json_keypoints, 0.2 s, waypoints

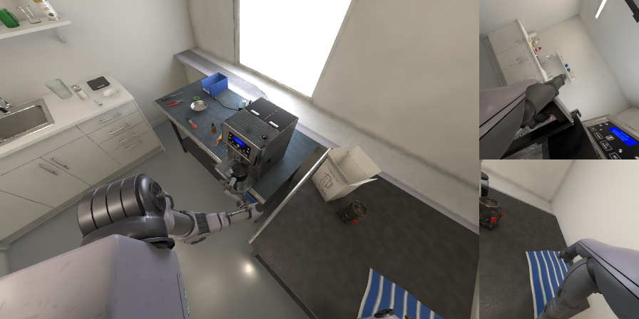R 558 -247 286, 2 -1 -100, 97 -25 2, 96, tips 15 -12 123, 26 105 125, 5 106 125, -11 40 66, -27 38 59. L 309 468 186, 41 88 24, 90 -43 2, 0, tips 65 -96 79, 22 -47 70, 5 -46 65, -12 -44 60, -29 -49 59. Base. Head 67 56. Camera 187 66 963, 22 52 -83, 92 -39 0
{"right": {"points": [555.2, -245.5, 405.6, 501.8, -232.2, 284.2, 613.9, -261.8, 287.1], "thumb": [15.1, -11.9, 123.1], "index": [25.8, 104.7, 124.7], "middle": [5.0, 106.1, 125.3], "ring": [-11.3, 40.2, 66.2], "little": [-27.0, 37.5, 59.5]}, "left": {"points": [259.5, 362.5, 157.1, 318.1, 463.5, 186.4, 300.1, 472.1, 186.1], "thumb": [65.1, -96.1, 78.7], "index": [21.9, -46.6, 70.2], "middle": [5.0, -45.7, 65.5], "ring": [-11.7, -43.6, 60.3], "little": [-29.5, -49.0, 58.8]}, "base": [0.0, 0.0, 0.000], "head": [1.174, 0.972]}

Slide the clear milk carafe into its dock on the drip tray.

{"right": {"points": [557.7, -245.0, 405.7, 502.7, -232.5, 284.9, 615.0, -261.4, 286.5], "thumb": [14.9, -12.6, 123.1], "index": [25.8, 105.5, 124.7], "middle": [5.0, 106.3, 125.3], "ring": [-11.5, 40.5, 64.9], "little": [-26.7, 37.8, 58.5]}, "left": {"points": [263.2, 365.6, 157.9, 321.5, 466.4, 188.5, 303.5, 475.0, 188.0], "thumb": [64.8, -95.7, 79.4], "index": [22.0, -47.9, 66.3], "middle": [5.0, -47.0, 60.7], "ring": [-11.8, -44.8, 56.5], "little": [-29.5, -49.5, 59.2]}, "base": [-0.2, 0.0, 0.000]}
